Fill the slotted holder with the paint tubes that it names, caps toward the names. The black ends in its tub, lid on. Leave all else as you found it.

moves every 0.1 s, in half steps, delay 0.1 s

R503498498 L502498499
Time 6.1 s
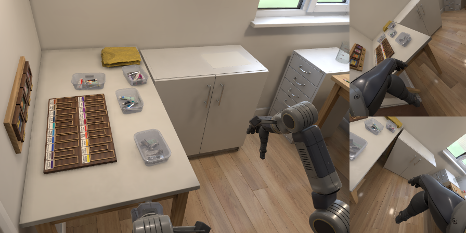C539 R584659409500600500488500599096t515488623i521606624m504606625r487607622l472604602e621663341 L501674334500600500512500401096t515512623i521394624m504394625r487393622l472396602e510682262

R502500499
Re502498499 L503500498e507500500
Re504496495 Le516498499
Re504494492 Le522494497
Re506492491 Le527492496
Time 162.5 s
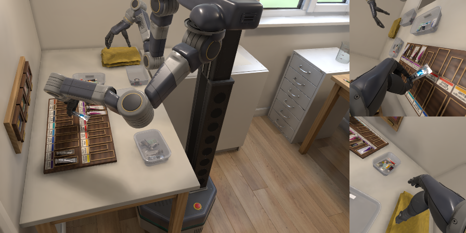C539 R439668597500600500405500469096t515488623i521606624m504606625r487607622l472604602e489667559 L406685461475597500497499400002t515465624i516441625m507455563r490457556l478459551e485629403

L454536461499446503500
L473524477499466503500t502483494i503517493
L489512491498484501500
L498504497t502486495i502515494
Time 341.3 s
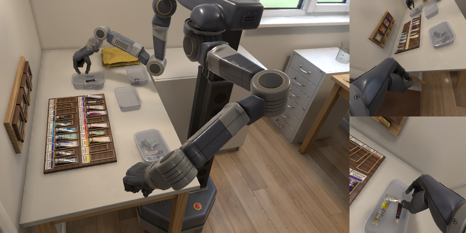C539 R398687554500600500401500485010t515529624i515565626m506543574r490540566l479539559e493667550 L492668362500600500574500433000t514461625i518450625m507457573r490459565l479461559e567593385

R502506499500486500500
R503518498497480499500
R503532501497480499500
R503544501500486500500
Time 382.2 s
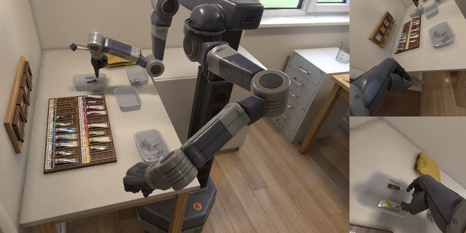C539 R417687551501600492485508599021t515522624i515573625m506543574r490540566l479539560e490667547 L492668362500600500574500433000t514461624i518450625m507457573r490459565l479460559e567593385

Rt500504499i500495499m500500499r500500499l500500499
Rt500501500i500499500m500500501r500500501l500500501
Rt500501500i500498500r500501500l500500501
Rt501505499i501495499m500500498r500501498l500500498
Rt500499500i500501500m499500500r499500500l501500500
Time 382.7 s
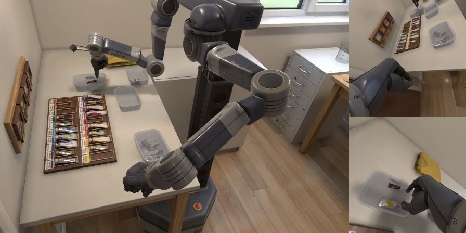C539 R417688551501600492485508599013t515527624i516567625m507543574r490541565l479539559e490667547 L492668362500600500574500433000t514461624i518450625m507457573r490459565l479460559e567593385

Rt500504500i500497500m500500499r500500499l500500499
Rt499498501i499502501m500500501r500499501l500500501
Rt500502500i500498500
Rt500498500i500501500r500500501
Rt500498500
Ri499501500
Li500499500
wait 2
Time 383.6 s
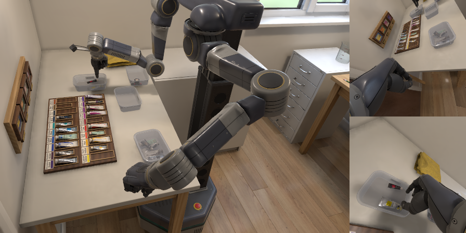C539 R417688551501600492485508599014t515526624i515567625m506543574r490540566l478539559e490667547 L492668362500600500574500433000t514461624i518450625m507457573r490459565l479460559e567593385

hold
hold
Li500498500
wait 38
Li500498500
hold
Rt500497500i500503500
R500500507500496500500t500489500i500511500
R497498514500488500500t500481500i500519500
R493498519503484501500t500476500i500524500
R495500521503482501500t500477500i500522500
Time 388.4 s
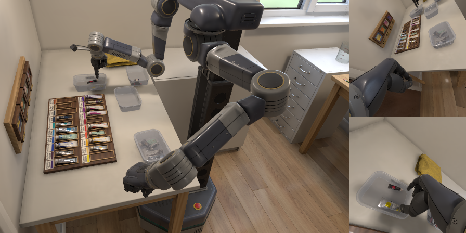C539 R417688553501600493479507598035t515513624i515582625m506543574r490540566l478539559e491667547 L492668362500600500574500433000t514461624i518450625m507457573r490459565l479460559e567593385

R496500515501488502500
Rt500493500
R501500502500498500500
R501500502
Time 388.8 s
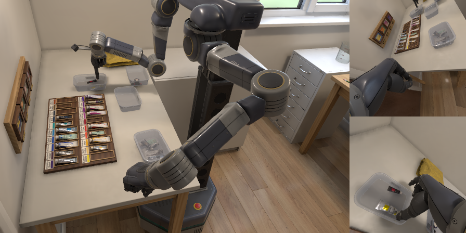C539 R416688555501600494472506596063t515494624i515600625m506543574r490540566l478539559e492667548 L492668362500600500574500433000t514461624i518450625m507457573r490459565l479460559e567593385

hold
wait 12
R502504503
R502510503
R502524503
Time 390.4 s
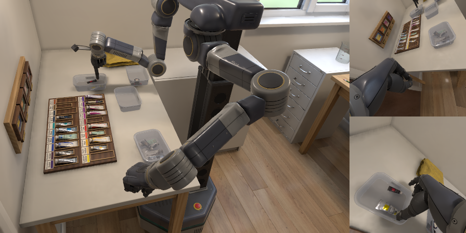C539 R416688555501600494472506596063t515494625i515600625m506543574r490540566l478539559e493667548 L492668362500600500574500433000t514461624i518450625m507457573r490459565l479460559e567593385

R502538503
R501544502
R501542502
R501530502
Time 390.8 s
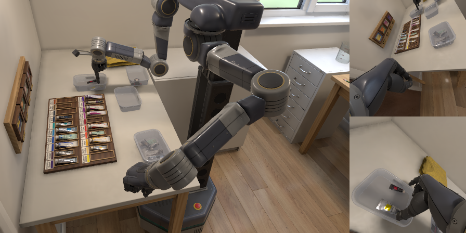C539 R416696555502600494472506596063t515494625i515600625m506543574r490540566l478539559e496667549 L492668362500600500574500433000t514461624i518450625m507457573r490459565l479460559e567593385

R501516502
hold
hold
R502500503t500503500i500497500
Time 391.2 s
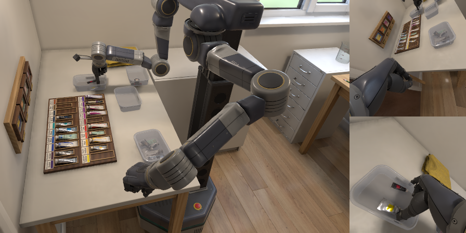C539 R416700555501600494472506596063t515494625i515600625m506543574r490540566l478539559e497667550 L492668362500600500574500433000t514461624i518450625m507457573r490459565l479460559e567593385

Rt500504501i500495501r500500499
Rt500507501i500492501m500500497r500500497l501500497
Rt500506501i500493501
Ri500496501m500500497r500500497
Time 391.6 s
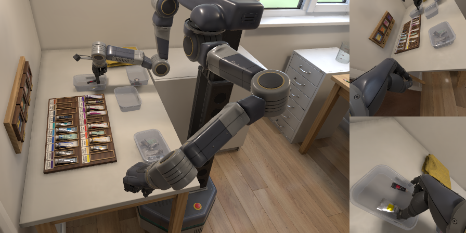C539 R416700555501600494472506596057t515497625i515594626m506543572r490540564l479539558e497667550 L492668362500600500574500433000t514461624i518450625m507457573r490459565l479460559e567593385

R501500504i500497501m500500497r500500497l500500498
R499502506m500500497r500500497l500500498
R499502506t500504500i500496500m500500497r500500497l500501498
R500500507t501503500i500498500m500500497r500501498l500501498
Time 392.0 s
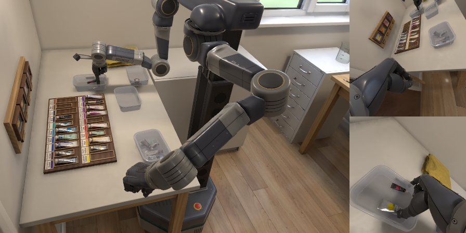C539 R415700556502600494472506596054t514499625i515592627m506543568r490540561l479539555e497667549 L492668362500600500574500433000t514461624i518450625m507457573r490459565l479460559e567593385

R500500507t501504501i500498500m500501498
R500502507t501504501i500498500m500501498r500501499l500501499
R498502508r500501498l500501499
R500502507i500498500m500500499
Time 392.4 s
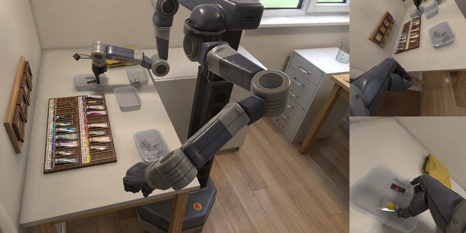C539 R415699557502600494472506596051t515500626i515589627m506544566r490541559l478541553e497667549 L492668362500600500574500433000t514461624i518450625m507457573r490459565l479460559e567593385

R502502506m500500499r499501499
R501500504t500503500i500501500
R500496507t500504500i501500500
R500488507i500499500
